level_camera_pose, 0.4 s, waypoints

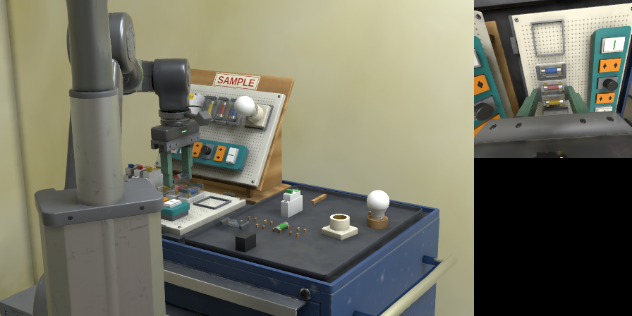R -142 479 1607, 0 100 0, -59 0 -81, 53. Base. Camera 547, -1 26 96, 100 2 0
R465620652500600500441500419053 B500500500

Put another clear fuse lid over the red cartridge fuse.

R465621652500600500441500419043
